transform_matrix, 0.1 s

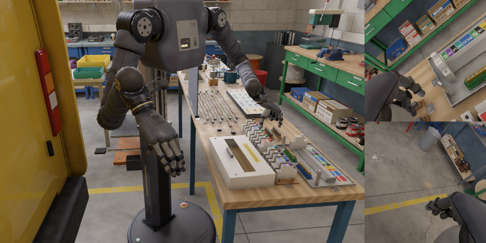R 428 -436 283, 0 0 -100, 100 0 0, 96, tips 15 -12 123, 21 106 124, 4 106 125, -13 107 122, -28 104 102. L 384 306 112, 0 0 -100, -66 -75 0, 52, tips 15 -1 124, 15 -92 126, 7 -43 74, -10 -39 64, -21 -39 59. Base. Camera 870 -843 664, -62 67 -41, 73 68 0
right matrix: 0.000 1.000 0.000 0.428 1.000 0.000 0.000 -0.436 0.000 0.000 -1.000 0.283; gripper: 0.096; thumb: 0.015 -0.012 0.123; index: 0.021 0.106 0.124; middle: 0.004 0.106 0.125; ring: -0.013 0.107 0.122; little: -0.028 0.104 0.102
left matrix: 0.752 -0.659 0.005 0.384 -0.659 -0.752 0.001 0.306 0.003 -0.004 -1.000 0.112; gripper: 0.052; thumb: 0.015 -0.001 0.124; index: 0.015 -0.092 0.126; middle: 0.007 -0.043 0.074; ring: -0.010 -0.039 0.064; little: -0.021 -0.039 0.059
base: 0.000 0.000 0.000

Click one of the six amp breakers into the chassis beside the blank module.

left matrix: 0.752 -0.660 -0.004 0.353 -0.659 -0.752 0.002 0.291 -0.004 0.001 -1.000 0.113; thumb: 0.015 0.000 0.124; index: 0.014 -0.093 0.125; ring: -0.010 -0.039 0.066; little: -0.021 -0.040 0.059
